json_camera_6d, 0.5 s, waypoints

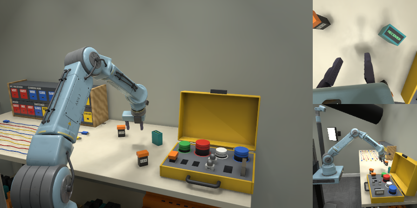R -76 113 1233, 6 81 58, 99 1 -12, 56. Base. Camera 544, -2 -96 -27
{"arm": {"position": [-0.076, 0.113, 1.233], "rotation": [0.105, -0.586, 0.804, 0.992, 0.010, -0.122], "gripper": 0.056}, "base": [0.000, 0.000, 0.000]}

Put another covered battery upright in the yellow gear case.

{"arm": {"position": [-0.164, 0.087, 1.363], "rotation": [-0.143, -0.580, 0.802, 0.989, -0.061, 0.133], "gripper": 0.056}, "base": [0.000, 0.000, 0.000]}
